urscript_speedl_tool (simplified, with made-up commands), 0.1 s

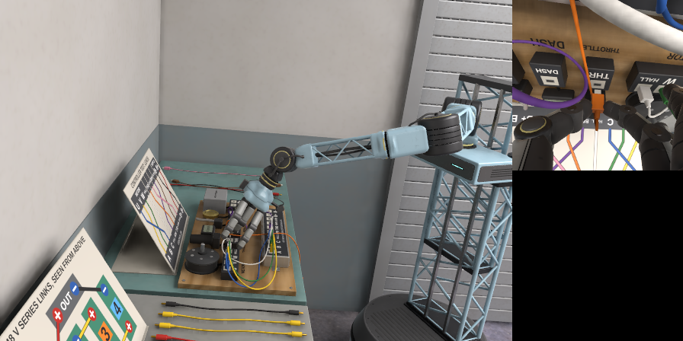R -18 695 1459, -53 84 -5, 7 -2 -100, 11, tips 0 -18 175, 30 95 176, 0 16 177, -30 94 176. Base. Camera 1612, 3 32 95, 100 -8 0

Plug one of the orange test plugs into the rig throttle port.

speedl(in_tool([0.009, -0.003, 0.030, -0.14, 0.06, -0.01]), a=5)
rq_move(254)
set_thumb([0.000, 0.000, 0.000])
set_index([0.000, 0.000, 0.000])
set_middle([0.000, 0.000, 0.000])
set_ring([0.000, 0.000, 0.000])
set_base([0.000, 0.000, 0.00])
